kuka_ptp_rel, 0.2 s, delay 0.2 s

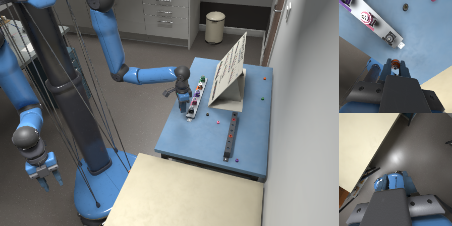R joints 11 -10 129 0 -105 0, 398 -280 228, 24 -5 -97, -20 -98 0, 40. L joints 35 -3 107 0 -104 27, 351 407 139, 0 0 -100, 89 -46 0, 24. Torso joints 823. Base. Camera 1067 -228 1067, -56 43 -71, 64 77 -4

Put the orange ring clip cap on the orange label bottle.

L: PTP_REL {A1 6.34, A2 2.55, A3 -2.74, A4 -0.41, A5 0.29, A6 7.98}
L: GRIP(0.1)
